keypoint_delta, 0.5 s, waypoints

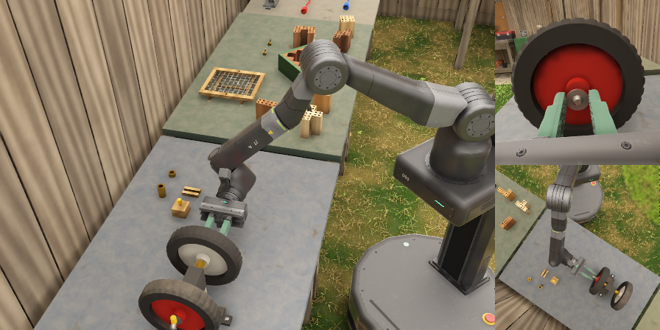R -119 960 832, -28 0 -96, -96 -1 28, 26. Camera 1086, -2 66 75, 100 3 0

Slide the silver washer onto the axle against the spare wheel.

R495500483475500507525500492
